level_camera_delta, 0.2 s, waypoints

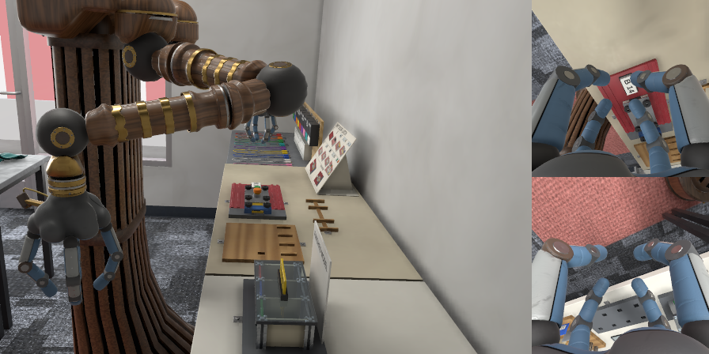R -326 445 729, 0 100 0, 93 0 37, 60, tips 0 -40 179, 40 0 179, 0 40 179, -40 0 179. L -2 424 2008, -1 100 -1, 91 1 42, 47, tips 0 34 179, 34 0 179, 0 -33 179, -34 0 179. Base. Camera 644, 2 29 96, 100 -5 0

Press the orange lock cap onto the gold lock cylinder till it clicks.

R501501499500500500501t500500500i500500501m500500501r500500501 L501482554500471500500t500500500i500500500m500500500r500500500 B500500500
